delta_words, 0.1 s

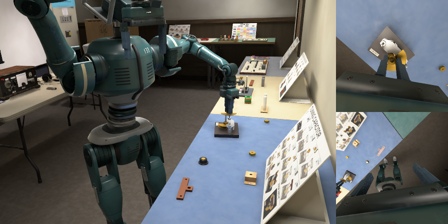R -67 121 847, 0 100 0, -76 0 -65, 110. L 288 517 1429, 0 100 -2, 35 -2 -94, 23. Base. Camera 631, -1 34 94, 100 4 0

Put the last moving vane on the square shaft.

R right 0 L left 8 down 2 near 3 tipaway 1 close 23
